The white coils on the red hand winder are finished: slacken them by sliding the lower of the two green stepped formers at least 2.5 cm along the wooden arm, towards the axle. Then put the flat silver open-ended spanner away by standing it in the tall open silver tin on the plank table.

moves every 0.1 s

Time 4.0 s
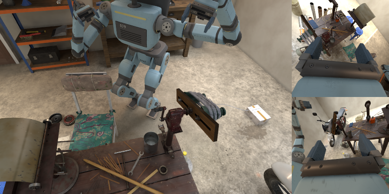C546 R419608509553507416418527450094e360697566 L550579426448550431416485552094e632628496

hold
R500502500 L500502500
R500507500e500507500 L500507500e500507500
R500513500e500514499 L500514500e500513501
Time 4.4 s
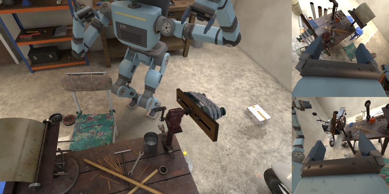C546 R419610509553507416418527450094e360699566 L550582426448550431416485552094e632630496

R500519500e500519500 L500520500e500519500
R500524500e501523503 L500524500e499525498
R500525500e501524503 L500524500e499526498
R500523499e500522501 L500522500e500523499
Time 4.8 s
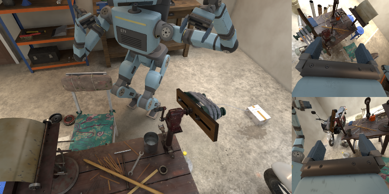C546 R419621509553507416418527450094e361709567 L550592426448550431416485552094e632640495

R500521500e500521500 L500521500e500520500
R500520500e500520499 L500520500e500520500
R500521500e500521500 L500521500e500521500
R500521500e500520500 L500521499e500520500
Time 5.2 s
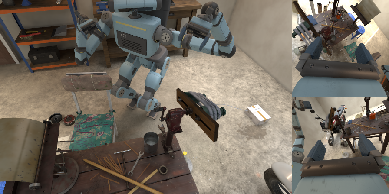C546 R419630509553507416418527450094e361718567 L550601426448550431416485552094e632650495

R500519500e500519499 L500519500e500519501
R500519500e500519499 L500519500e500519501
R500521500e500521500 L500520500e500521500
R500521500e500521500 L500521500e500521500
